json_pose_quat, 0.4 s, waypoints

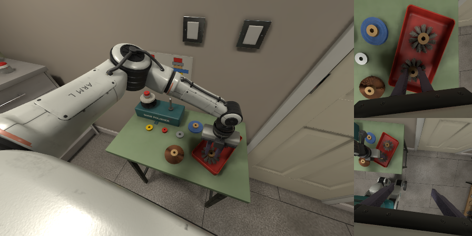R 320 -312 373, 0 0 -100, 0 -100 0, 128. L 436 -24 32, 0 0 -100, 7 -100 0, 32. Base. Head 22 48. Camera 143 30 546, 62 25 -74, 38 -93 0
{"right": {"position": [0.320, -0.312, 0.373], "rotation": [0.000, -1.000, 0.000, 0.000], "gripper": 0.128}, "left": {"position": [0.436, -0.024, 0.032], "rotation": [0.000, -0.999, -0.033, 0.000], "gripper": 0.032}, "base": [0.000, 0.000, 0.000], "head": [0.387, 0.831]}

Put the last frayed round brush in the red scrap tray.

{"left": {"position": [0.437, -0.024, 0.032], "rotation": [0.001, -0.999, -0.035, 0.002], "gripper": 0.061}}
